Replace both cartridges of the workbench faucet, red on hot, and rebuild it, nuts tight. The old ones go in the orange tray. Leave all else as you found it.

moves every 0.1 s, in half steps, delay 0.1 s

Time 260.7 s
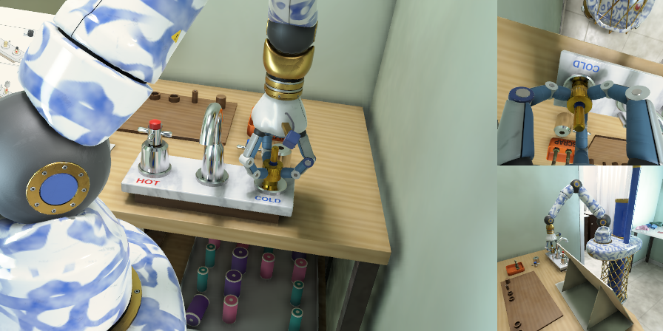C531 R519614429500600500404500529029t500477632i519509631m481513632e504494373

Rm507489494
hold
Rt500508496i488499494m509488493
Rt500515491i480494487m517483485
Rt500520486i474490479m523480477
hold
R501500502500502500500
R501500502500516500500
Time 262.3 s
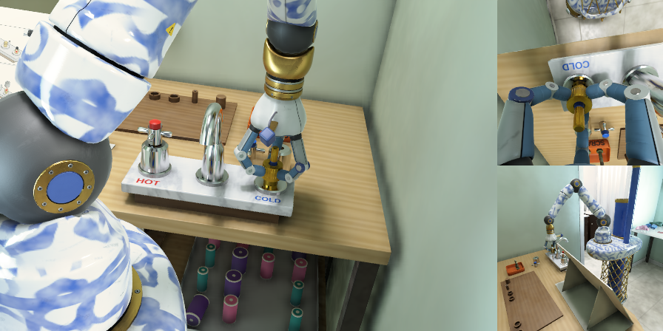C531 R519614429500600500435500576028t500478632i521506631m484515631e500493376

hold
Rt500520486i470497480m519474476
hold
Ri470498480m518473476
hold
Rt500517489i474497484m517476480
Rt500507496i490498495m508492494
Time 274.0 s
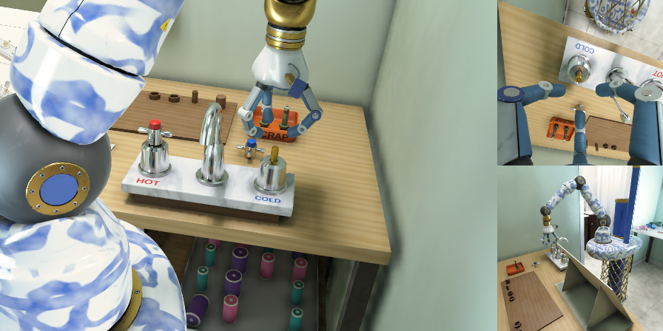C531 R517598441500600500403500526046t500470633i527516633m472516633e498490373

R481534597500470500500t500496503i500499500m501500500
R480538601502468501500t500500499i499499500m501499500
R481536599502470501500t500501500i496498498m504498498
R483534593502472499500t500499500i499500500m501499500
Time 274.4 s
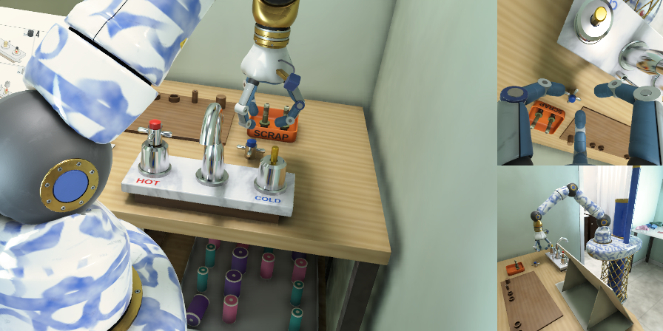C531 R513605462499600499400499504044t500469634i525515632m475515632e503504389

R485534579502474499500t500500499i498499499m502499499
R487536565502476499500t500504497i495497498m505497498
R491538543502484499500t500502498i501500500m499500500
R494540525m498501501
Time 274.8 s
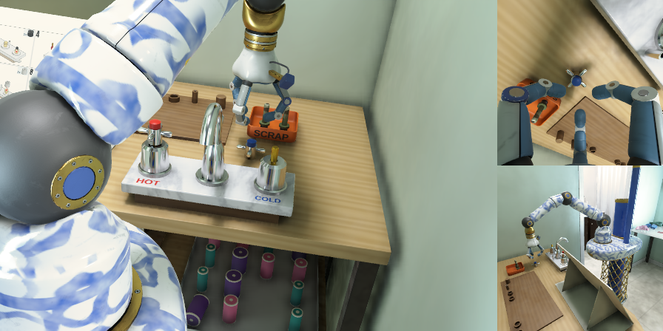C531 R511613474500600499401500489040t500470632i523514632m476513632e502516400

R498534512
R501522504
R500512500
hold
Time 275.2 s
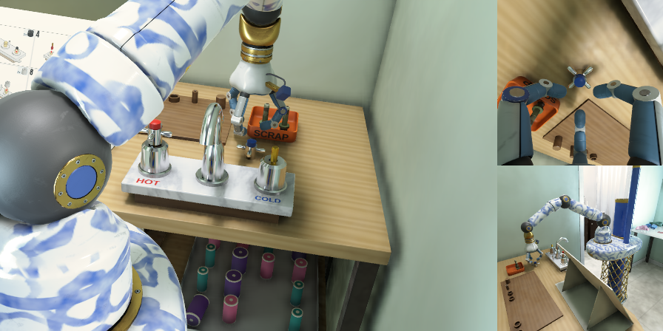C531 R510618475500600500401500489044t500470632i526515632m474515633e503519402

hold
hold
R502508499500504500500
R502518499500506500500
R502532501500506500500
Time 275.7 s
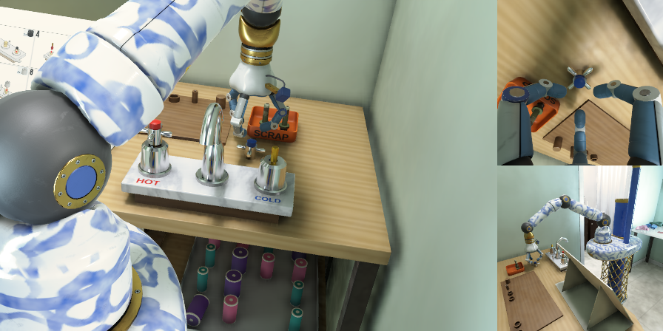C531 R511620475500600500400500492044t500470632i526515632m474515633e503520402

R502542501500506500500
R501546498
R501542498
R502534494
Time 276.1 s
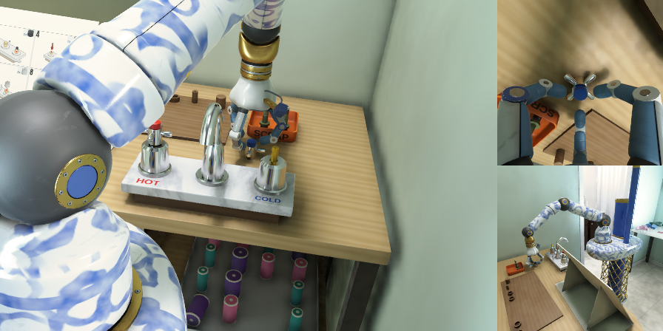C531 R511629474500600500400500494044t500470632i526515632m474515633e503525405

R504522493t500501500i498499500m503499500
R507510490t500503500i496498500m504498500
R507502490m504497500
Rt500505500i496498500m504497500
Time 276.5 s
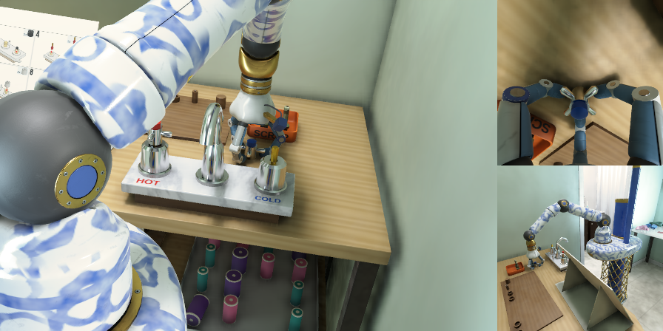C531 R512632473500600500400500494038t500472632i523513632m478513633e504526404

Rt500505500i496498500m504497500
Ri496498500m505498500
Rt500503500i496498500m505498500
Rt500503500i496498500m505498500
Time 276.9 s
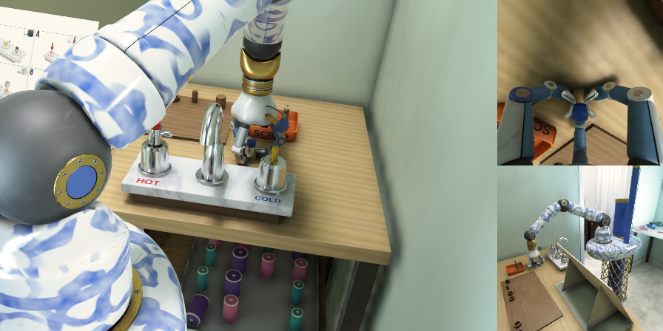C531 R512632473500600500400500494028t500477632i519511632m482510633e504525404

Rt500504500i496497500m504497500
Rt500504500i496497500m504497500
Rt500499500i501500500m504497500
Rt500500499i499499499m501499499
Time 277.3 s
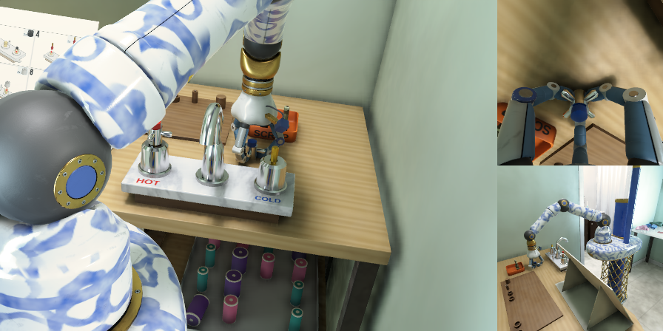C531 R512632472500600500400500494021t500479633i517509633m487507633e504525404

Rt500503498i496497497m503498497
R501500498t500506497i492496496m505497496
Rt500504498i494497497m504498497
hold
Rm505498497
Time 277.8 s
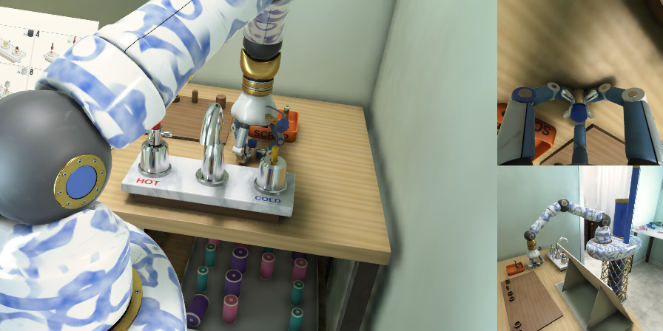C531 R512632472500600500400500494019t500480632i515509632m487507632e505525404

R500496500t500504498i495496497
R500488500
R500474500
R501448498m505497497
R502426494
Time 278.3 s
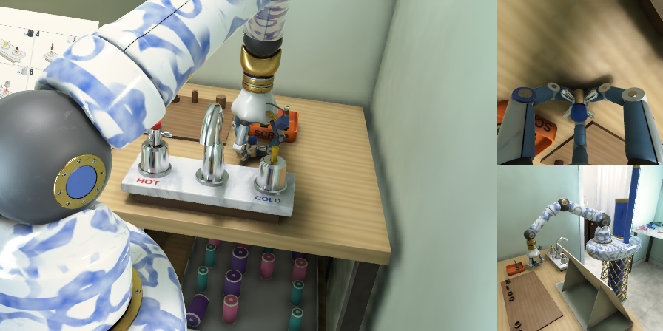C531 R512628472500600500400500494019t500480632i515509632m487507632e504522403

R503412482t500505497i494496496m506497496
R504408466i493495496e504440453
R508414446499498502500e506434439
R511426428e502430432
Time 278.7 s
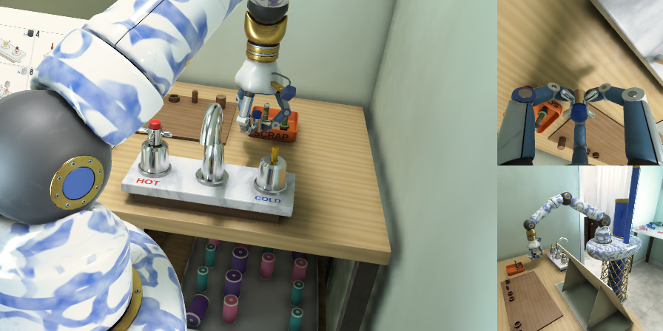C531 R513610467501600501400501494019t500480632i515509632m487507632e504509392

R513440416498498501500t500505498e497432426
R514450410498496499500
R515466408
R515480408498496501500
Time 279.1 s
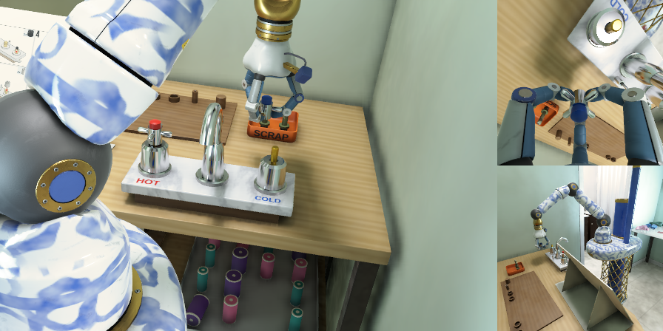C531 R516597447501600501400501492019t500480632i515509632m487507632e502494376

R514490419
R512498431
R507512450500498500500
R505522468
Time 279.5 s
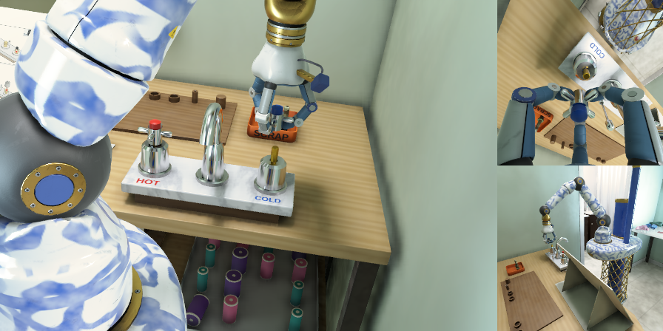C531 R519596433500600500400500490019t500480632i515509632m487507632e500489366

R503520484
R502514494
R501508498
hold
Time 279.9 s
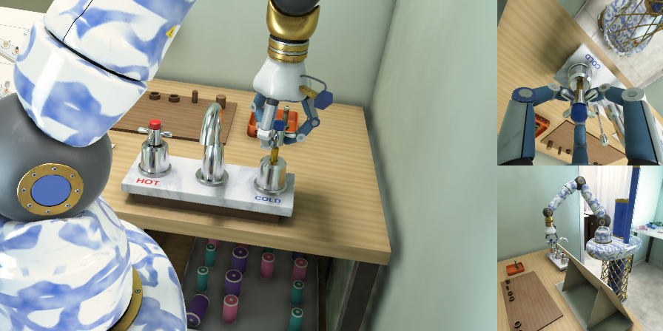C531 R519600430500600500401500490019t500480632i515509632m487507632e501489366

hold
hold
R498502499
R498506499
R500510500
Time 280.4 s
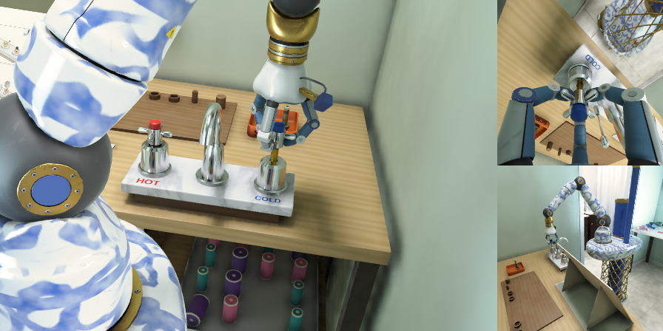C531 R519601430500600500401500490019t500480632i515509632m487507632e501489367

R500510500
R500510500
R500510500
R500510500
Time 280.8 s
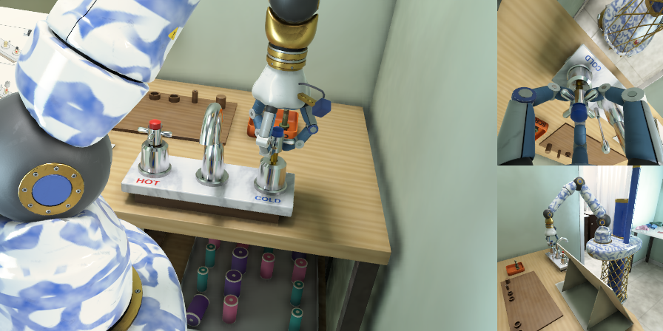C531 R519603430500600500401500489019t500480632i515509632m487507632e502490368

R500510500
R500512500
R500512500
R500510500
